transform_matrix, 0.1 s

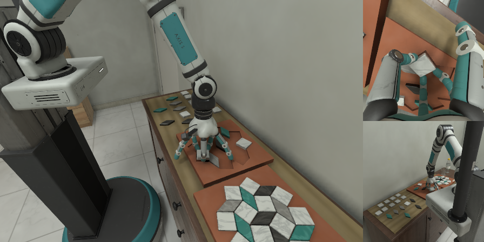R 558 -140 852, -1 -11 -99, 11 99 -11, 47, tips 0 -33 147, 95 -31 142, 19 25 146, -18 24 147, -95 -31 142. Base. Camera 486 -600 1315, 0 82 -57, 100 -4 -6
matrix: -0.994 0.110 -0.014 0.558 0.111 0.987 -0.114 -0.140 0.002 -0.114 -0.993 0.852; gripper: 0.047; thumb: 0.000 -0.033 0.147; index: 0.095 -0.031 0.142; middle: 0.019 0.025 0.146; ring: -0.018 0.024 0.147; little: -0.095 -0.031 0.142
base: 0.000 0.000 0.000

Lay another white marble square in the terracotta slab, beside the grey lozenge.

matrix: -0.994 0.110 -0.014 0.558 0.111 0.987 -0.113 -0.140 0.001 -0.114 -0.993 0.845; gripper: 0.032; thumb: 0.000 -0.028 0.145; index: 0.097 -0.032 0.140; middle: 0.020 0.022 0.145; ring: -0.019 0.021 0.146; little: -0.098 -0.032 0.141
